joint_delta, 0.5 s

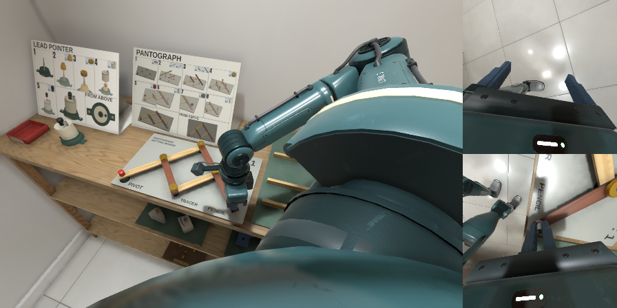R joints 78 76 -114 130 62 -64 11, 289 -299 902, 1 1 -100, 76 -65 0, 12. L joints 28 6 -118 31 65 -59 138, 200 254 547, -31 47 -82, 92 -6 -38, 110. Torso joints 497. Base. Head -48 46. Camera 82 -60 1425, 46 -52 -72, -75 -66 0

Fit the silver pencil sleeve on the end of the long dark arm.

R500500500500499500501511 B500500500
